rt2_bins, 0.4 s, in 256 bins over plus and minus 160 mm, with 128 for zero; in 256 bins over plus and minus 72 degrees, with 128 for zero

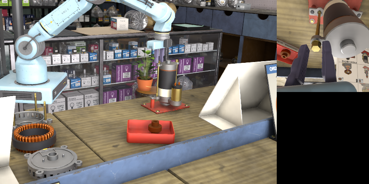R 676 -113 228, 0 0 -100, 63 78 0, 24. Base. Camera 615 -1601 527, -2 96 -29, 100 3 3

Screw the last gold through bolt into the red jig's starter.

0 121 130 128 128 128 214 170 128 128 128
